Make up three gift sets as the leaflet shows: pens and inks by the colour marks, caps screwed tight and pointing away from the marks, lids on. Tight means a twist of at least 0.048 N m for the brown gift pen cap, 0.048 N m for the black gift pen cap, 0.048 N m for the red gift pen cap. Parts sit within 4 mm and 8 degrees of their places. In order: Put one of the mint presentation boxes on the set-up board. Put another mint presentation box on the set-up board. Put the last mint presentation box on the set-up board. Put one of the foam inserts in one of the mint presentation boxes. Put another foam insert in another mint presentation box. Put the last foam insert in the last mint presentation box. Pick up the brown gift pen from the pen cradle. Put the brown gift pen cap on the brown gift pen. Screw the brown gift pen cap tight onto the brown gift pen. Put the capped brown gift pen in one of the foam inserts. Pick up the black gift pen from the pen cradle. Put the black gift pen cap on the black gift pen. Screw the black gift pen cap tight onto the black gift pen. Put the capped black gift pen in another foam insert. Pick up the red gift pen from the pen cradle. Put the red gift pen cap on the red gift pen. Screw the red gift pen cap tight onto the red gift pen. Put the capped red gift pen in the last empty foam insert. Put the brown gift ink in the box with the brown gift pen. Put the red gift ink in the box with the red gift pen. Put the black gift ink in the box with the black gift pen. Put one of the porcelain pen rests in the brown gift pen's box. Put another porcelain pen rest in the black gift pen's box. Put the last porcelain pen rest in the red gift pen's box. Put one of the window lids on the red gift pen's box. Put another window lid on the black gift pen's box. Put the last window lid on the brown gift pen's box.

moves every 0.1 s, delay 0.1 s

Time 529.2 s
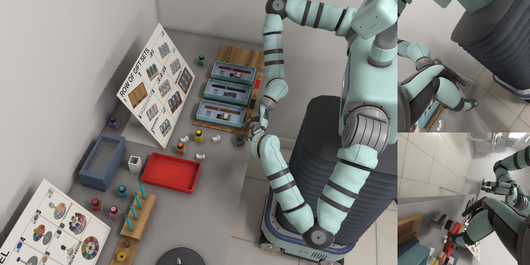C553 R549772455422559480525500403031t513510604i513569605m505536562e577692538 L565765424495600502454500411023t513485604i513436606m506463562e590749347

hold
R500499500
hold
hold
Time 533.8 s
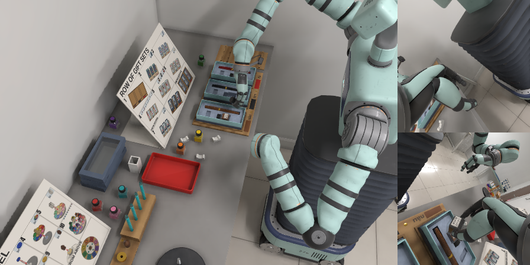C553 R542759488494600499497499400016t513520604i514559606m505538553e586667544 L565765424495600502454500411023t513485604i513436606m506463562e590749347

R493499527499507479500
R494501527499507479500e493521500
R494503527498508480500e493529506
R494505527497508480500e493536507
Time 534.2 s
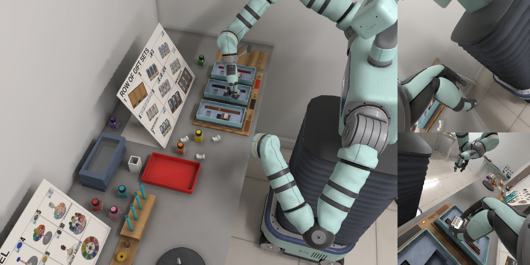C553 R540759500526596496486500401016t513520604i514559606m505538553e583675546 L565765424495600502454500411023t513485604i513436606m506463562e590749347

R494508526496507481500e492540503
R495509524497506483500e492537497
R498509518498505487500e492531494
R499506511498503492500e496525496
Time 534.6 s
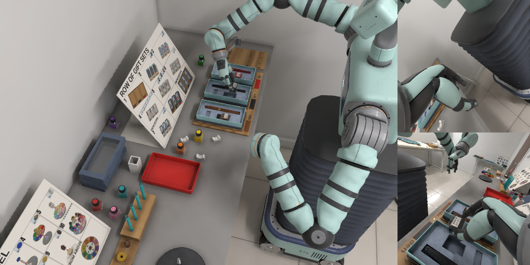C553 R538762509549587488476499403016t513520604i514559606m505538553e581687546 L565765424495600502454500411023t513485604i513436606m506463562e590749347

R500502505499501496500
hold
hold
hold
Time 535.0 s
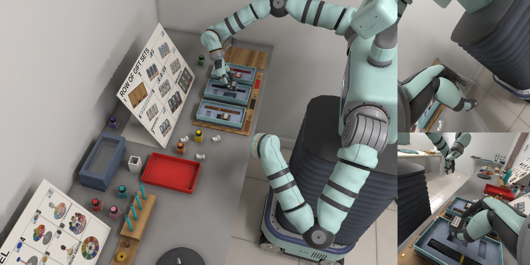C553 R537764512555582485474500404016t513520604i514559606m505538553e580694545 L565765424495600502454500411023t513485604i513436606m506463562e590749347

R502500500499501503500
R503501500499501505500
R503502501498501506500
R503503501497501507500
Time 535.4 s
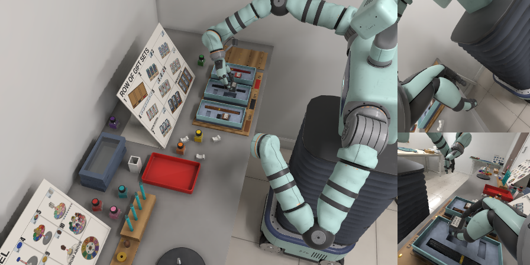C553 R537765512551584483473497404016t513520604i514559606m505538553e582693548 L565765424496600502454500411023t513485604i513436606m506463562e590749347

R503504500497501507500
R503503500498501507500
R503502500498501507500
R503503500497500507500
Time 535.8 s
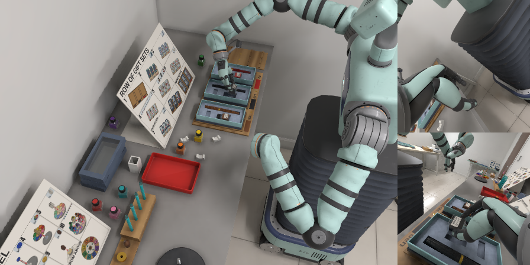C553 R538767512543588480472492404016t513520604i514559606m505538553e584692552 L565765424496600502454500411023t513485604i513436606m506463562e590749347

R503503501497501507500
R502503501498501506500
R502502500499500504500
R502502500t503521494
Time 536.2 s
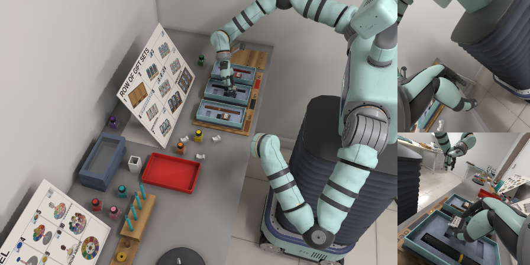C553 R538769512533591476472485405016t513520604i514559606m505538553e587693556 L565765424495600502454500411023t513485604i513436606m506463562e590749347

R501502500
R501502500
R502501500
R502500501
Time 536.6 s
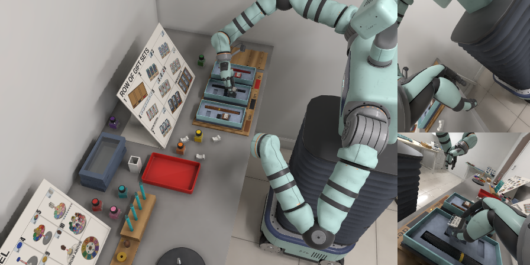C553 R538771512532592476473485405016t514520605i514559606m505538553e587694556 L565765424495600502454500411023t513485604i513436606m506463562e590749347

R502499502
R502499502
R502499500503500500500
R501500498505500499500
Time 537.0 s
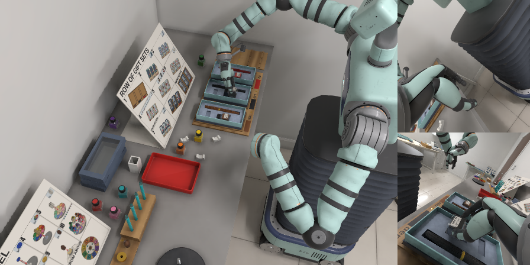C553 R538771513532592476473485405016t514520605i514559606m505538553e587693556 L565765424495600502454500411023t513485604i513436606m506463562e590749347

R500500497506500498500
R500500497507500498500
R500501498505500497500
R499501498502500495500
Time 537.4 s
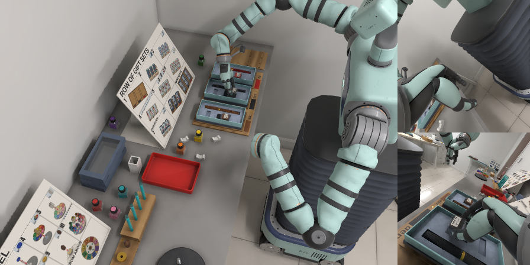C553 R538772512535592484472494404016t514520605i514559606m505538553e585692554 L565765424495600502454500411023t513485604i513436606m506463562e590749347

R499501499501500494500
R499502500500500494500
R499501501499500494500
R499500500499500493500
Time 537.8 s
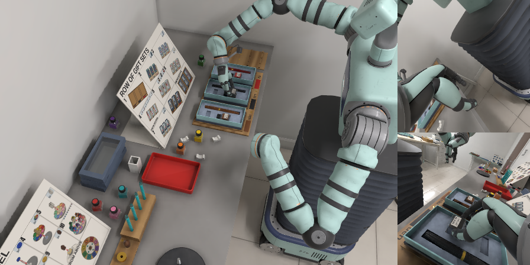C553 R538773512543589486472498404016t514520605i514559606m505538553e582695549 L565765424495600502454500411023t513485604i513436606m506463562e590749347

R499500500499500494500
R500500500499500495500
R501499500499500497500
hold
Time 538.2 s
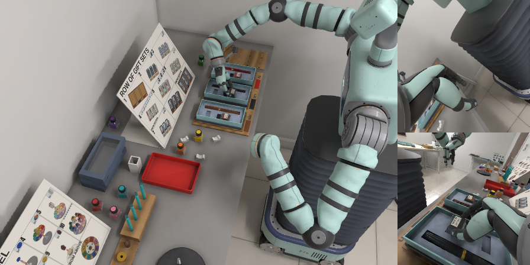C553 R537774512551585484472499404016t514520605i514559606m505538553e580700545 L565765424495600502454500411023t513485604i513436606m506463562e590749347

hold
Rt501516496i501483495
Rt500506499i500494499
Rt500499500i500501500
